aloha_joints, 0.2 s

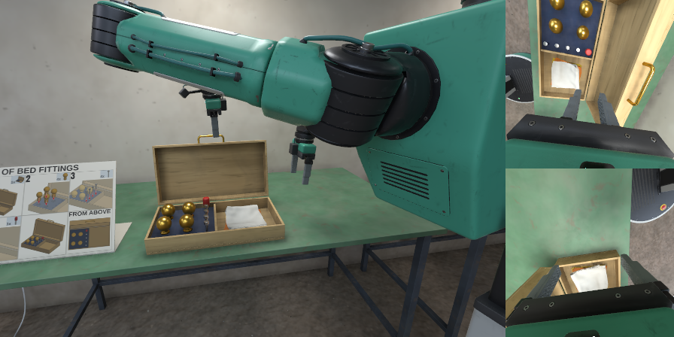R joints 93 16 -105 104 87 -70 11, 510 36 196, 4 10 -99, -97 22 -2, 110. L joints 113 47 -112 91 103 -76 -62, 662 292 349, 13 -6 -99, 97 -21 15, 31. Torso joints 721. Base. Camera -212 520 494, 88 -37 -30, -39 -92 -2
[1.976, 0.820, -1.962, 1.596, 1.799, -1.332, -1.075, 0.28, 1.630, 0.279, -1.836, 1.810, 1.525, -1.217, 0.190, 1.00, 0.721, 0.000, 0.000, 0.000]

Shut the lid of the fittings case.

[1.979, 0.764, -1.946, 1.483, 1.812, -1.353, -1.128, 0.28, 1.655, 0.379, -1.855, 1.927, 1.516, -1.213, 0.204, 1.00, 0.721, 0.000, 0.000, 0.000]
